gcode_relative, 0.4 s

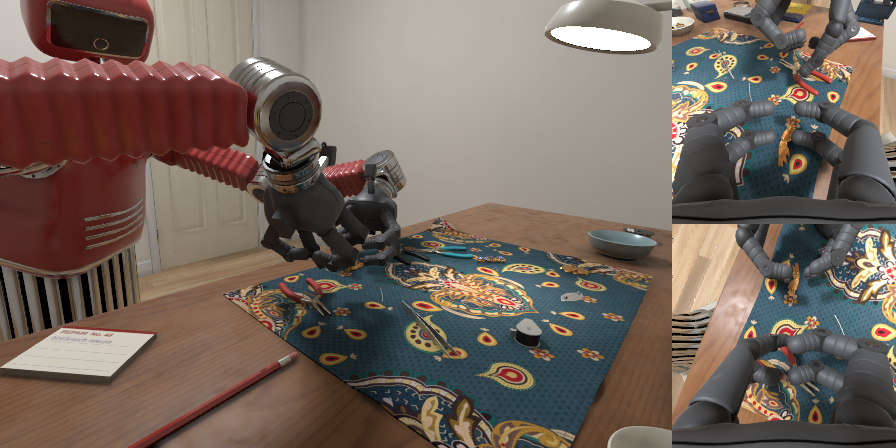R 574 -274 45, 18 51 -84, 92 -39 -4, 0, tips 0 0 147, 18 11 108, -18 11 108, -18 -11 108. L 626 -209 29, -27 -85 -45, -95 31 0, 18, tips 19 17 131, 18 -17 131, -18 -17 131, -18 16 131. Camera 594 -757 222, 0 97 -25, 100 1 2

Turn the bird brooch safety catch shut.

T2 G91 G1 X0.1 Y0.8 Z-5.3 A0.0 B0.0 C0.0 S18.0
